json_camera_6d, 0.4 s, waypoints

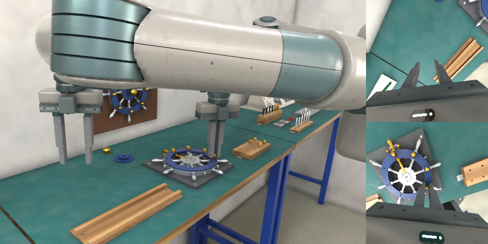R 100 99 919, -4 96 29, 94 -6 33, 12. L -257 86 689, -5 95 29, 100 2 9, 48. Base. Camera 1186, 4 -96 -29
{"right": {"position": [0.100, 0.099, 0.919], "rotation": [-0.333, -0.286, 0.899, 0.942, -0.056, 0.331], "gripper": 0.012}, "left": {"position": [-0.257, 0.086, 0.689], "rotation": [-0.080, -0.296, 0.952, 0.996, 0.020, 0.090], "gripper": 0.048}, "base": [0.000, 0.000, 0.000]}

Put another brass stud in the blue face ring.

{"right": {"position": [0.100, 0.100, 0.919], "rotation": [-0.333, -0.294, 0.896, 0.942, -0.060, 0.331], "gripper": 0.022}, "left": {"position": [-0.256, 0.086, 0.689], "rotation": [-0.080, -0.296, 0.952, 0.996, 0.020, 0.090], "gripper": 0.048}, "base": [0.000, 0.000, 0.000]}
